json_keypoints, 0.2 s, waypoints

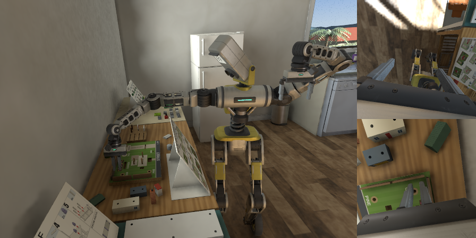R 338 -695 870, 27 2 -96, 20 -98 4, 17. L 289 182 1223, 0 0 -100, 0 -100 0, 110. Base. Camera 1264 -259 1540, -92 -9 -39, -7 100 -5
{"right": {"points": [305.3, -696.6, 985.7, 334.1, -676.5, 869.5, 341.5, -712.9, 871.0]}, "left": {"points": [289.1, 181.6, 1343.1, 289.2, 116.6, 1223.2, 289.1, 246.6, 1223.1]}, "base": [0.0, 0.0, 0.000]}

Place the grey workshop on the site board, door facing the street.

{"right": {"points": [336.8, -655.6, 986.4, 359.7, -615.7, 869.1, 375.4, -691.2, 871.8]}, "left": {"points": [289.3, 181.6, 1343.1, 289.4, 116.5, 1223.2, 289.3, 246.5, 1223.1]}}
